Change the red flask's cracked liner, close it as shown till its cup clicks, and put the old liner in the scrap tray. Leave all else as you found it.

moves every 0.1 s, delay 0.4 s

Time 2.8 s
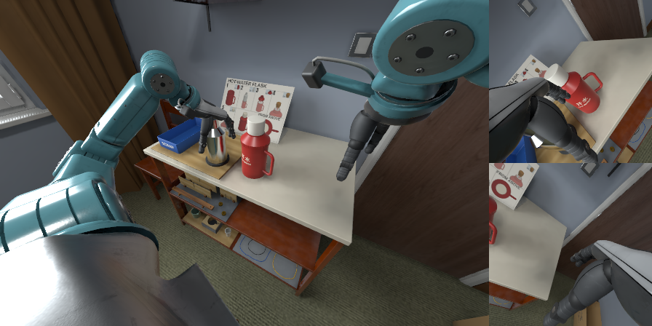C540 R550544312500600500570500571096t515488623i521606624m504606625e583505240 L479565357500600500430500428096t515512623i521394624m504394625e407561324 E545540

hold
B502501503
B506505512
B511511525
B516517538
B521522548
B526525557
B529529565
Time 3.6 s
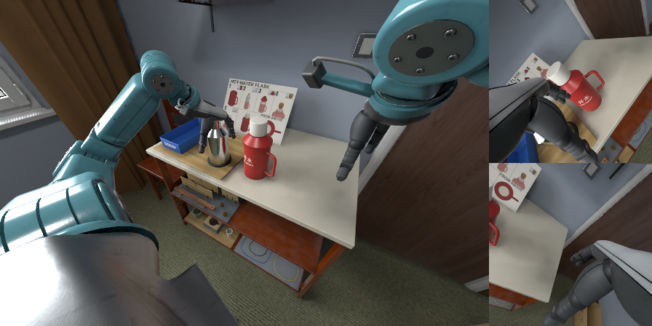C540 R550544312500600500570500572096t515488623i521606624m504606625e583505241 L479565357500600500430500428096t515512623i521394624m504394625e406561325 E545540

B531532570
B532533574
B532534576
B532534575
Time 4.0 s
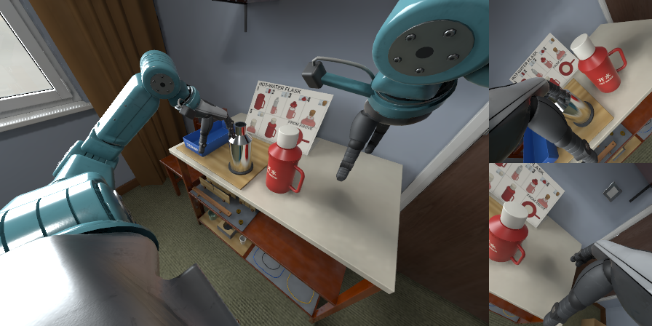C540 R550544312500600500570500572096t515488623i521606624m504606625e583505241 L479565357500600500430500428096t515512623i521394624m504394625e406561325 E545540

B531533572
B529530567
B526527560
B523523552
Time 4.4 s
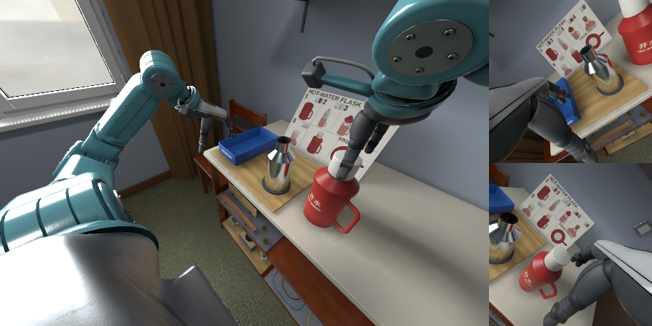C540 R550544312500600500570500572096t515488623i521606624m504606625e584505235 L479565357500600500430500428096t515512623i521394624m504394625e410561324 E545540

B519518542
B514513531
B508508519
hold
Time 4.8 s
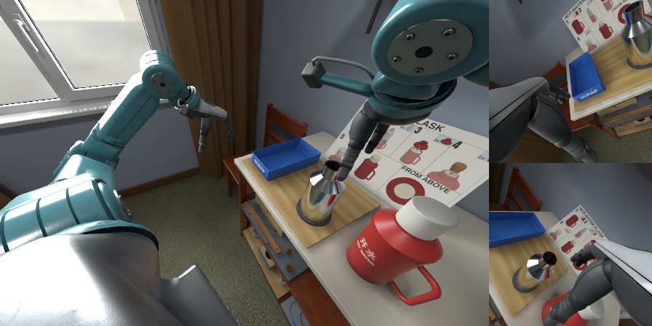C540 R550544311500600500570500572096t515488623i521606624m504606625e584505236 L479565357500600500430500428096t515512623i521394624m504394625e409561324 E545540

hold
hold
hold
hold
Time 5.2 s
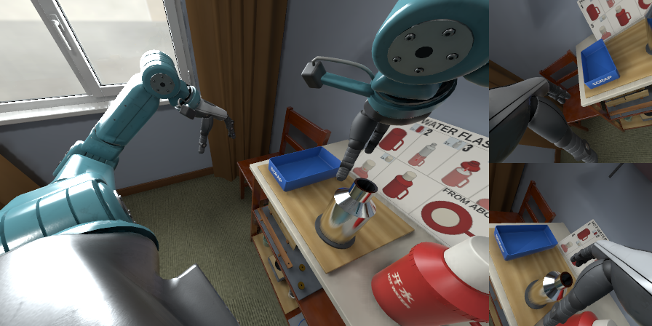C540 R550544311500600500570500571096t515488623i521606624m504606625e583505240 L479565357500600500430500428096t515512623i521394624m504394625e407561324 E545540

hold
hold
E497500
E482499
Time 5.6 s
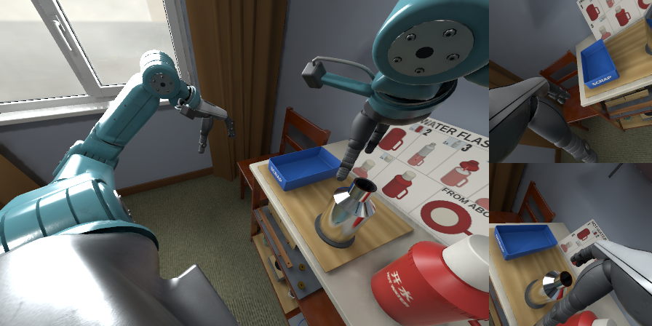C540 R550544312500600500570500572096t515488623i521606624m504606625e583505240 L479565357500600500430500428096t515512623i521394624m504394625e407561324 E545540

E454498
E421497
E390496
E368495
E358494
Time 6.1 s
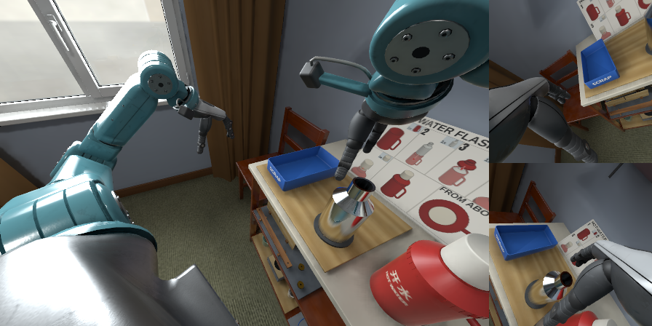C540 R549544313500600500568500573096t515488623i521606624m504606625e583505242 L476565356500600500432500427096t515512623i521394624m504394625e405561323 E544540

E360494
E374495
E399496
E433497
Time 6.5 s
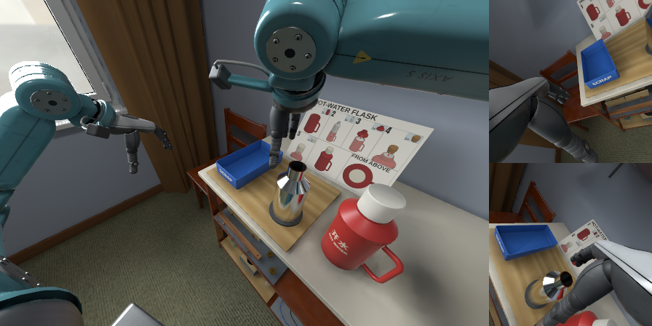C538 R504545326500600500525500597096t515488623i521606624m504606625e568505280 L419565329500600500475500403096t515512623i521394624m504394625e373561266 E515539

hold
hold
hold
hold
